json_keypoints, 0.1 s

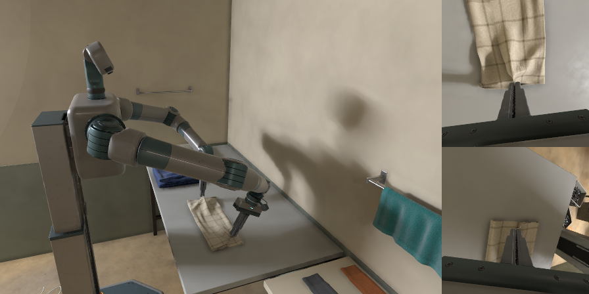R 563 -219 58, -47 0 -88, -88 -1 47, 2. L 537 180 48, -8 0 -100, -100 -1 8, 2. Base. Camera 100 -1212 900, 34 87 -36, 93 -36 2
{"right": {"points": [620.0, -218.5, 163.5, 572.9, -218.8, 52.6, 553.7, -219.0, 62.9]}, "left": {"points": [547.2, 179.7, 167.5, 526.1, 179.9, 48.8, 548.5, 180.1, 47.0]}, "base": [0.0, 0.0, 0.000]}

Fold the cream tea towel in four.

{"right": {"points": [628.9, -218.7, 156.3, 579.3, -219.5, 46.5, 560.8, -219.6, 57.0]}, "left": {"points": [552.5, 179.8, 163.6, 532.8, 180.0, 44.8, 552.7, 180.2, 43.1]}}
